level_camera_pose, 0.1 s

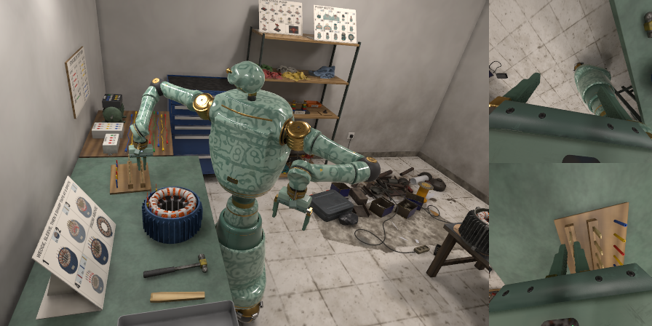R -428 850 1358, 0 100 0, -95 0 -33, 14. L 251 732 900, 0 100 1, -87 -1 49, 110. Base. Camera 1772, 6 49 87, 99 -11 0
R393713590500600500405500467014 L563683475500600501413499549110 B500500500

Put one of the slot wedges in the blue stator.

R393714589500600500405500467014
